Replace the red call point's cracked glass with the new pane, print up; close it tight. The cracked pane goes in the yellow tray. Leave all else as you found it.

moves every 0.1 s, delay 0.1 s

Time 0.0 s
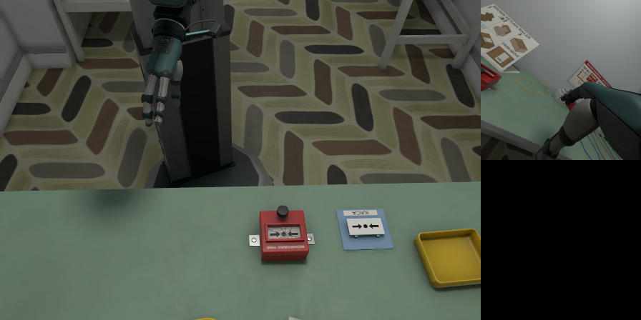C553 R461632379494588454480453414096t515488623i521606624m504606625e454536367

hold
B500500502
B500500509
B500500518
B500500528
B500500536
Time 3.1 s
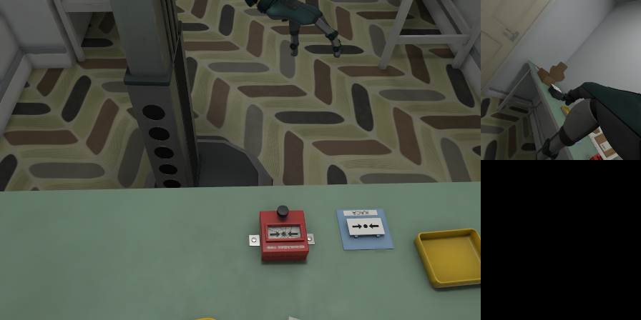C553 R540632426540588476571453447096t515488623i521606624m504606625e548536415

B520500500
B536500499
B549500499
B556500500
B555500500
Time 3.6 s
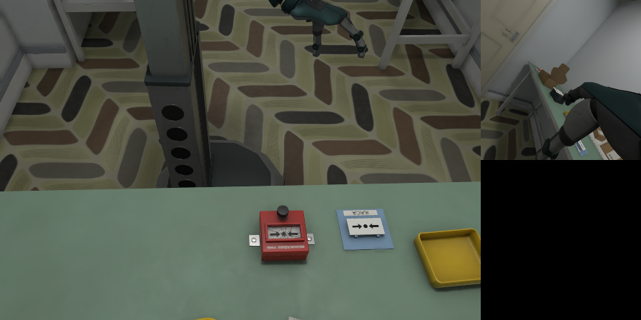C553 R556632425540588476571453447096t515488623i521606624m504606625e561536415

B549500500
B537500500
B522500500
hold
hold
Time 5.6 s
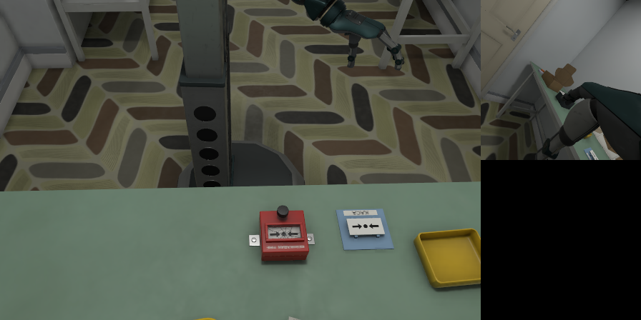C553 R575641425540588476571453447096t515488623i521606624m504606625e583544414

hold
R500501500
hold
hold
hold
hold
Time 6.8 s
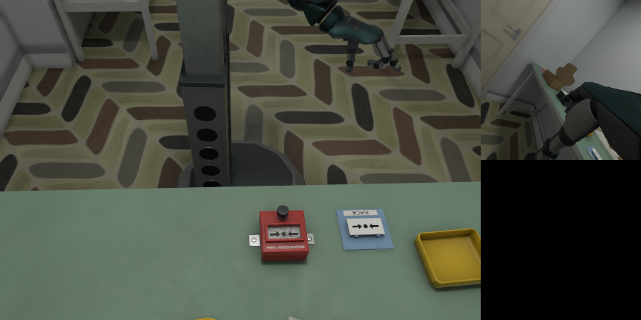C553 R575644425540588476571453447073t515488623i516605624m505547591e584548414

Rm500497492
Rm500500495
hold
R500500499t500504501i500492501
R498499491500504500500t500512502i500483502
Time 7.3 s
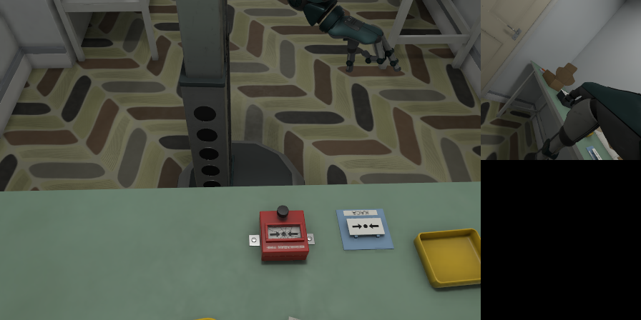C553 R575644425540588476571453447072t515488623i515605624m506544575e584548414

R495497479500508500500t500512501i500484501
R492495467500512501500t500513500i500487500
R489494458501515501500t500510500i500488500
R486494454501517501500t500511500i500488500
R482495453501517502500t500512500i500488500
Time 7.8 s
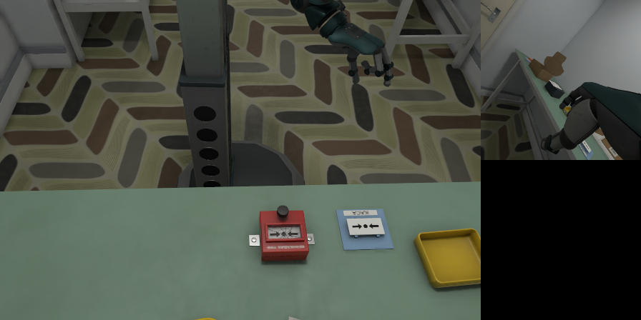C553 R571642410534589469560454434042t515506625i515582625m506544575e576542403

R477496454501517502500t500511500i500488500
R473496455501517502500t500510500i500495500
R469497458502516502500t500509500i500495500
R466498460502516503500t500510500i500496500
R463499462503516503500t500501499i500495499
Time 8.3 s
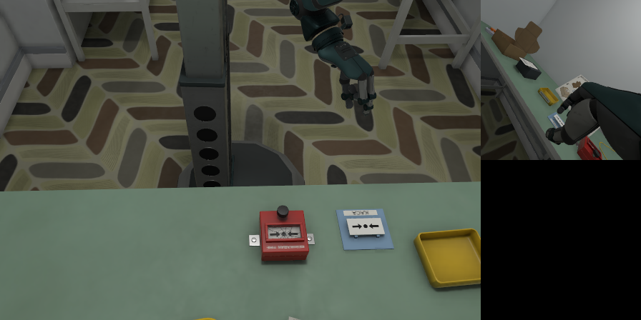C553 R557640387521591464539458418020t515521625i515569626m506544574e555530387

R461500462503516502500t500503500i500498500
R461501462503515502500t500502499i500497499
R462503461503514502500t500507499i500494499m500500498
R463504461504513502500t500501500i499500500m500499500
R463505460504512502500t500503500i500498500m500500499
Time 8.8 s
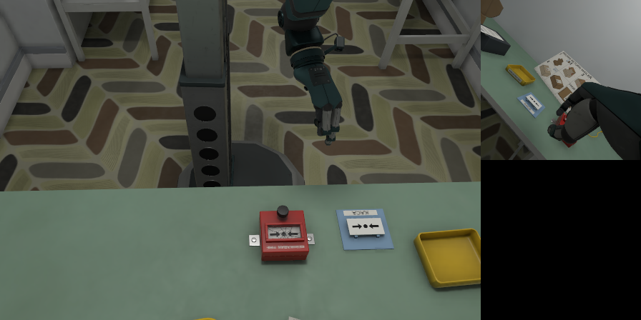C553 R537641368509593465516464408011t515528624i516563624m506544573e533521380

R463505459504511502500t500499501i500503501m500500501
R462505460504510502500
R464505461504509501500
R467505465504508501500
R473503472503506501500
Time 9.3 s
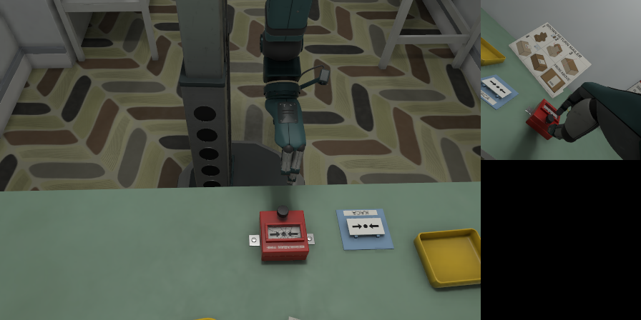C553 R518644348501596472499472404013t515527625i516566626m506544574e516514379

R481502481502504501500
R489501490
hold
hold
hold
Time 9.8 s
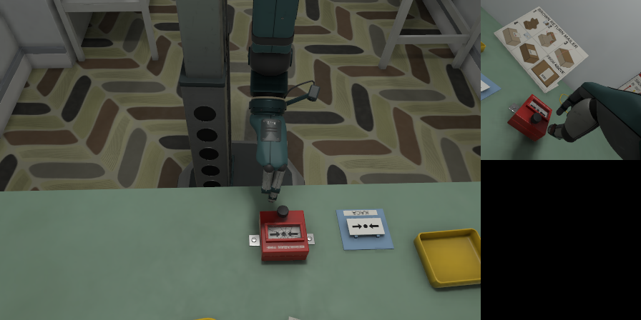C553 R511645341498597474495474403013t515527625i516566626m506544574e510513379

hold
hold
R500500500
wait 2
R499506493506500499500
R498513486513501499500
R498519483516501499500
R498521484515500499500
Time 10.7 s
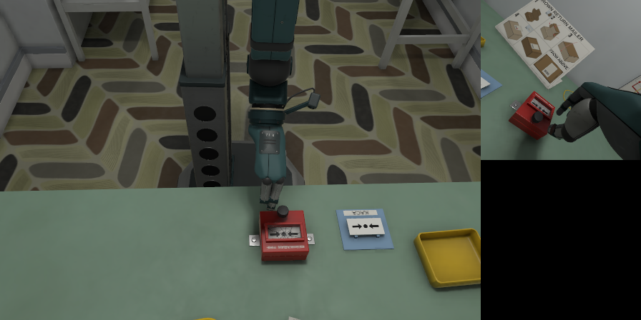C553 R510649338499599486494486401013t515527625i516566626m506544574e509513379

R499518489511500500500
R501513497506500500500
R509508514503498500500
R519503526501495500500
R530500522500493500500
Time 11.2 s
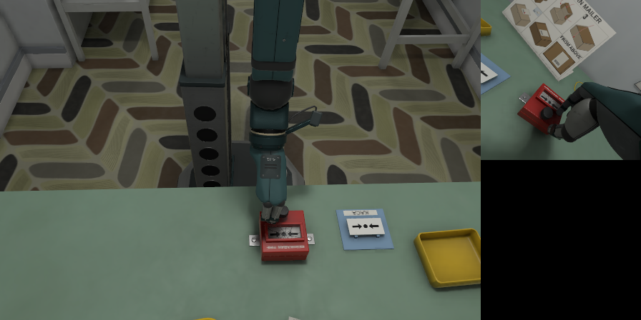C553 R514657340500600500497500400013t515527625i515566626m506544574e511516378

R535500508500492500500
R528501492501494500500
R512500477500498500500i502486498
R488499470500503500500i500496499
R470500475500507500500i499500500
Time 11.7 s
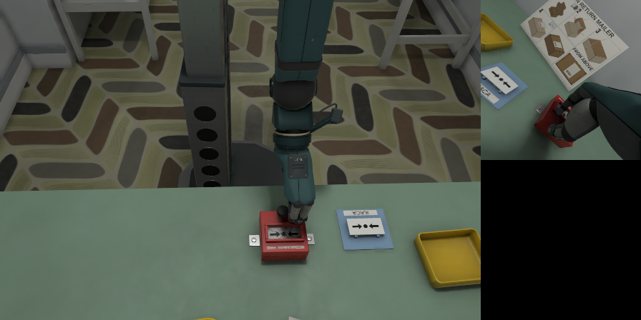C553 R523656335500600500503500400012t515527625i516565625m506544574e517517378

R468500493500507500500
R473500509499506500500t493506499i500501500
R489500522499502500500t487513499
R511501530500497500500t492509498
R530500524500492501500t496502499
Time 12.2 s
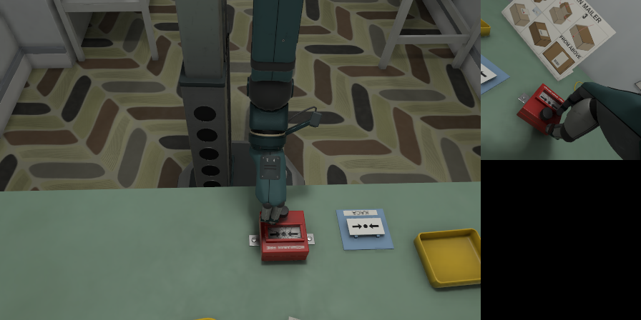C553 R512656338501600500495500400013t518527625i515566625m506544574e510517378

R536500509500491501500
R528501491i502489499
R512500477i502485498
R489499471500503500500i500496500
R471500475500507500500i499500500
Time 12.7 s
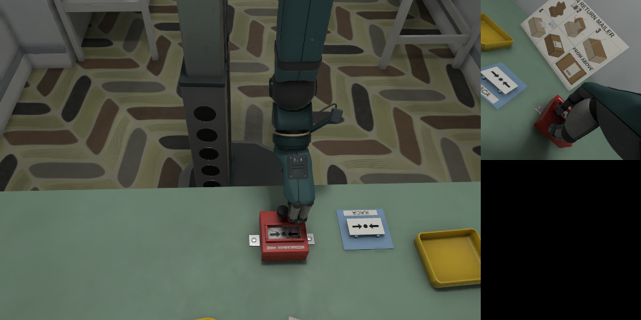C553 R522656335500600500503500400011t515528624i516565625m506544574e517517378

R467500493500508500500i500502500
R472500509499506500500t491506500i500501500
R489500522499501500500t483512500
R511501530499497500500t492509499
R530500524499493501500t498502500
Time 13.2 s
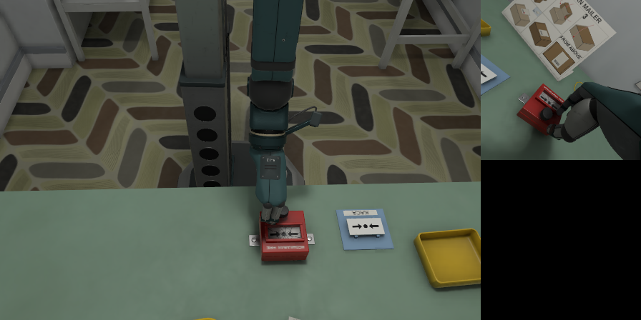C553 R512656338501600500495500400013t516527625i515566625m506544574e510516379

R536500510500491501500t500499500
R528501491i502488499
R512501476t501499500i502485498
R489499470500503500500i500496499
R471499475500507500500i500501500
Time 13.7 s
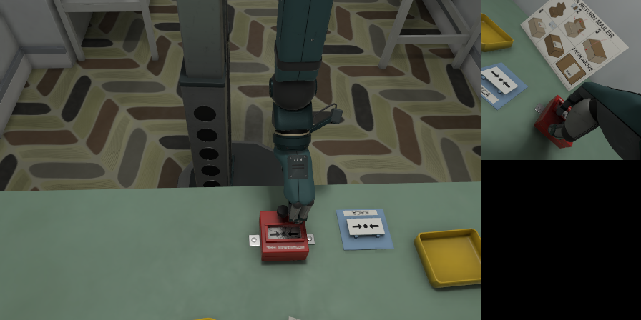C553 R523656335500600500504500400011t515528624i516564625m506544574e517517378

R467499493500508500500
R472500510499506500500t493505499
R489500523499501500500t486511499
R511501530500497500500t490510498
R529500523500493501500t495503500
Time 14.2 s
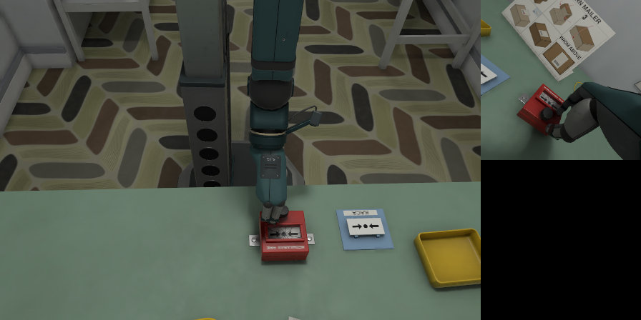C553 R512656338501600500495500400013t518527624i515566625m506544574e510516379

R536500509500491501500t498500500
R528501491i502489498
R512500477t501499500i502486498
R488499470500503500500i500496499
R471500475500507500500i500500501
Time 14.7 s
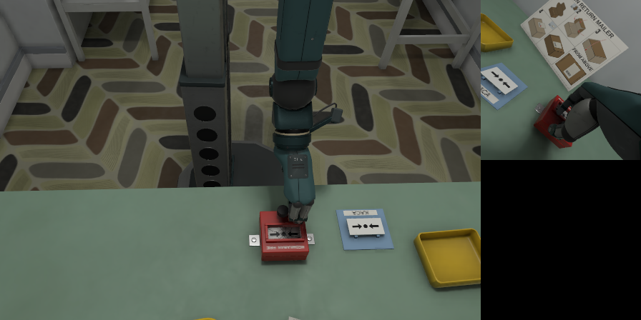C553 R523656335500600500504500400012t515528624i516565625m506544574e517516378

R467500493500508499500
R472500510499506500500t493506499i500501500
R489500523499501500500t486511499
R511501530500496500500t490509498
R530500523500493501500t495502500
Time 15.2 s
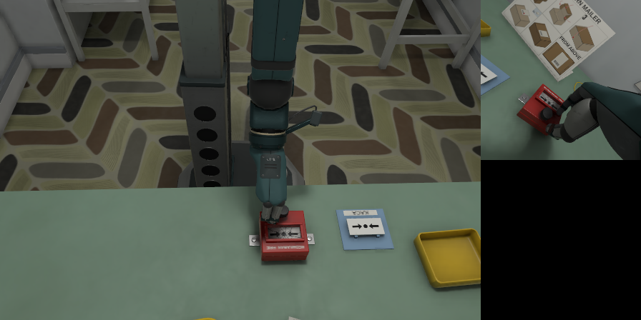C553 R512656338501600500495500400013t518527624i516566625m506544574e510516379

R536500509500492500500t498500500
R528501491501494500500i502488499
R511501477t501499500i502486498
R488499470500503500500i500496499
R471499475500507500500i499500500
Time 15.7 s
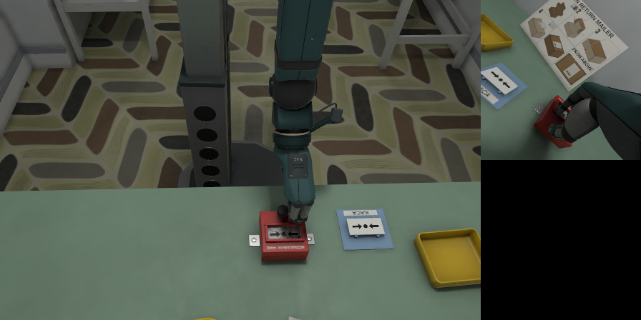C553 R522656335500600500503500400011t515528624i516565625m506544574e517516378

R468499493500507500500i499502501
R472500510499506500500t493506500
R489500522499502500500t487512499
R511501530500497500500t491510499
R530500524500493501500t495503500
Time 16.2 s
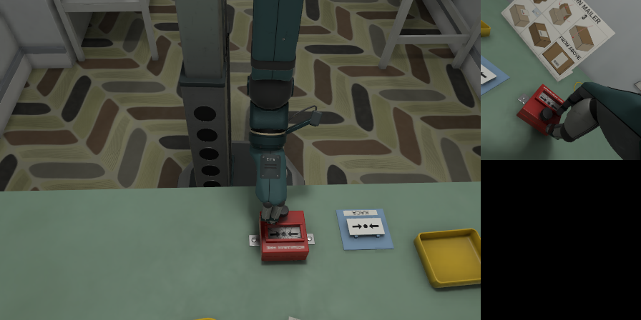C553 R512656338501600500495500400013t518527625i515566626m506544574e510516379

R536500509500491501500t498499500
R528501491i502488498
R512501477i502486498
R488499471500503500500i501496499
R470499475500507500500i500500501
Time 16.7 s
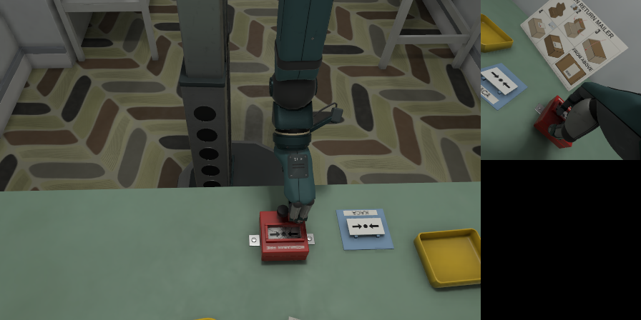C553 R523656335500600500504500400012t515527624i515565625m506544574e518516378

R467499493500508500500i500502500
R471500507499506500500t491507499
R480500507499503500500t487513499
R492501503500501500500t494508498
R500500501t498502499
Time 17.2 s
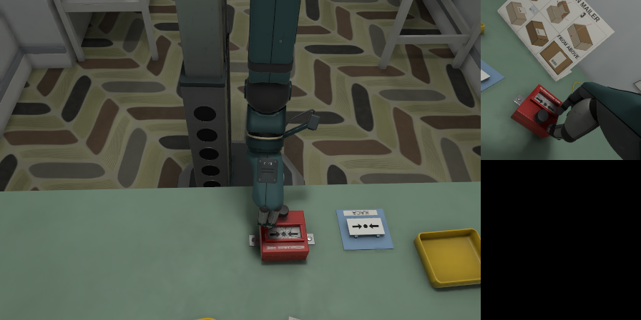C553 R510656334501600500493500400012t516528624i516566625m506544574e509517379

Rt500499500
hold
hold
hold
R500500500
